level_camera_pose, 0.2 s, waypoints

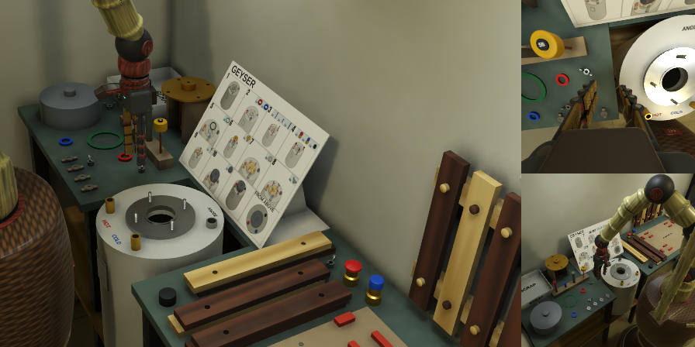R -237 888 1463, 0 100 -1, 43 -1 -90, 47. Base. Camera 986, 4 54 84, 100 -7 0
R441722616500600499543499410047 B500500500

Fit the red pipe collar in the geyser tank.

R436725629500600500543500410047
